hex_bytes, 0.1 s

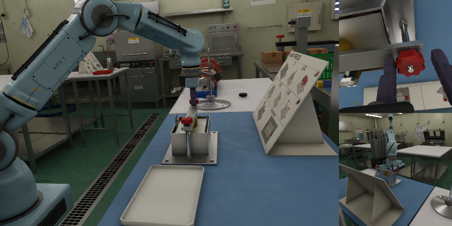R 66 229 959, 0 100 0, 13 0 99, 42. Camera 364, -2 27 96, 100 8 0

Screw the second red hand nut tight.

800800800800800800B2D
